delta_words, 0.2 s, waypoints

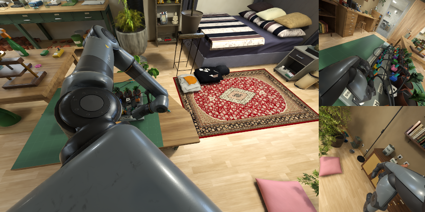R 480 324 -55, -1 100 -1, 58 0 -82, 28, tips 17 16 108, 27 77 109, 6 44 75, -13 40 67. L -171 552 380, -54 51 66, 65 -24 72, 0, tips 16 -36 106, 25 -57 109, 6 -44 66, -13 -41 59. Base. Head 43 54. Camera 622, 0 81 58, 100 0 0

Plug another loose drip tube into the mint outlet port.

R near 1 cw 1 close 1t500500500i500500500m500500500r500500500 L down 6 near 1 tipaway 0t506474484i498526478m500500499r500499498 B500500500
